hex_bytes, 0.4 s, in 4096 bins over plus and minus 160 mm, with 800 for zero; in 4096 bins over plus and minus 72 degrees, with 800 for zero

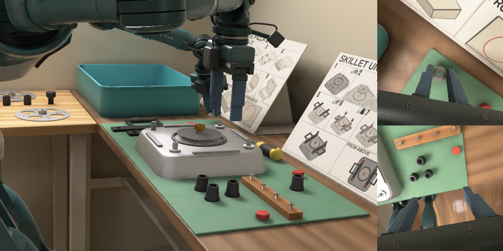R 82 236 1043, -1 100 0, 36 0 -93, 80. L 98 398 1717, 21 96 20, 69 0 -72, 25. Base. Camera 1241, 1 25 97, 100 -6 0

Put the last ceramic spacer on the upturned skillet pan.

80080080080080080045445299A5057827C79E1FFF800800800
